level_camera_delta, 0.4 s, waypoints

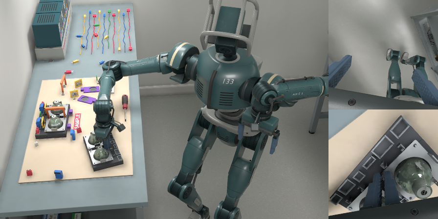R -258 1288 1404, 0 100 0, -25 0 -97, 7. L 308 1015 1116, 0 100 0, -80 0 60, 110. Base. Camera 1339, 0 61 79, 100 1 0

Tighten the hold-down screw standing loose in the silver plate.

R500500500500605500493 L500500500 B500500500
